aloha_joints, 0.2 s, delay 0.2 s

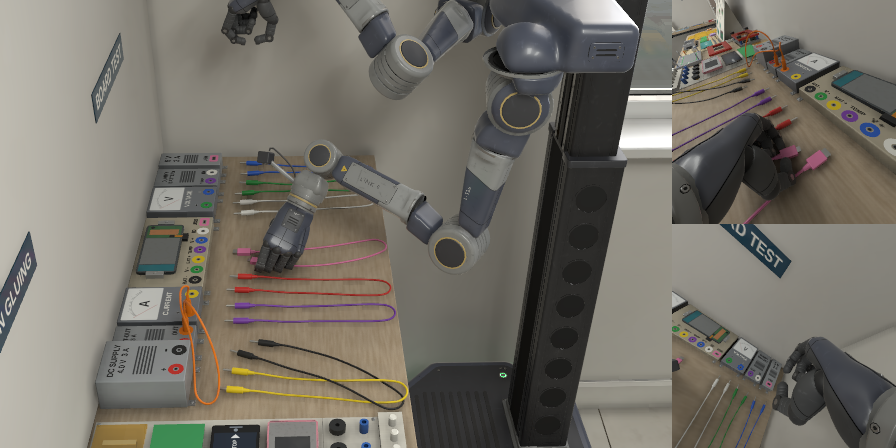R joints -51 88 51 93 -66 -98 -30, 536 -117 340, 0 0 -100, 100 0 0, 6, tips 17 32 106, 18 62 108, 6 43 74, -10 40 66, -21 39 60. L joints -8 17 -24 87 -35 -93 113, 519 136 -4, 41 -11 -90, -22 -98 2, 5, tips 18 -32 107, 18 -60 108, 6 -43 74, -10 -40 66, -21 -39 59. Torso joints 614. Base. Camera 422 1518 999, -3 -83 -55, -100 3 1
[-0.142, 0.305, -0.418, 1.521, -0.614, -1.622, 1.968, 0.05, 0.018, -0.032, 0.107, 0.018, -0.060, 0.108, 0.006, -0.043, 0.074, -0.010, -0.040, 0.066, -0.021, -0.039, 0.059, -0.895, 1.530, 0.891, 1.615, -1.152, -1.716, -0.531, 0.06, 0.017, 0.032, 0.106, 0.018, 0.062, 0.108, 0.006, 0.043, 0.074, -0.010, 0.040, 0.066, -0.021, 0.039, 0.060, 0.614, 0.000, 0.000, 0.000]

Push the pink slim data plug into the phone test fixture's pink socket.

[-0.144, 0.308, -0.417, 1.520, -0.611, -1.628, 1.970, 0.00, 0.019, -0.038, 0.103, 0.019, -0.054, 0.105, 0.006, -0.043, 0.070, -0.010, -0.040, 0.063, -0.021, -0.039, 0.056, -0.894, 1.530, 0.891, 1.615, -1.152, -1.716, -0.531, 0.06, 0.017, 0.032, 0.106, 0.017, 0.062, 0.108, 0.006, 0.043, 0.075, -0.010, 0.041, 0.066, -0.020, 0.039, 0.060, 0.614, 0.000, 0.000, 0.000]
